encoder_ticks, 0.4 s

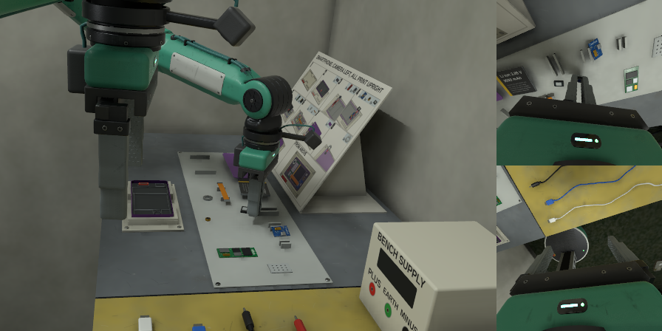R joints 54 56 -64 128 -108 98 -114, 437 -246 262, 0 0 -100, 0 -100 0, 110. L joints 45 28 -64 76 52 -81 20, 621 195 35, 0 0 -100, -36 -93 0, 9. Torso joints 801. Base. Camera 495 -703 451, 11 93 -35, 99 -8 10
2665,2690,1322,3508,821,3162,753,110,2563,2371,1317,2912,2644,1121,2279,9,801,0,0,2048

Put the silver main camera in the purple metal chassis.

2665,2690,1322,3509,821,3162,753,110,2499,2489,1342,3090,2644,1101,2436,9,801,0,0,2048
